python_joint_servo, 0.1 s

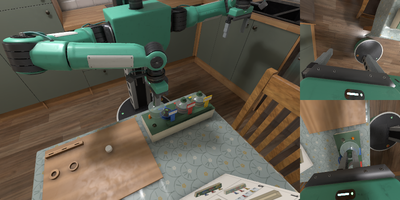R joints 111 35 -104 112 -74 82 -16, 513 -118 182, 0 0 -100, -100 1 0, 14. L joints 95 91 -62 129 112 -116 43, 338 442 285, 0 1 -100, 0 -100 -1, 110. Torso joints 518. Camera 913 -303 635, -66 26 -71, 42 91 -6
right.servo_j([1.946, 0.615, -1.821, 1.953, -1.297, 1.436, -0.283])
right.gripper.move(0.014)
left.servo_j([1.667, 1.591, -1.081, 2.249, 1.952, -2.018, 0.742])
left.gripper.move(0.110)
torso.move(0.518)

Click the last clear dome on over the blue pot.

right.servo_j([1.920, 0.518, -1.814, 1.919, -1.305, 1.411, -0.210])
right.gripper.move(0.000)
left.servo_j([1.666, 1.592, -1.082, 2.250, 1.952, -2.016, 0.743])
torso.move(0.519)
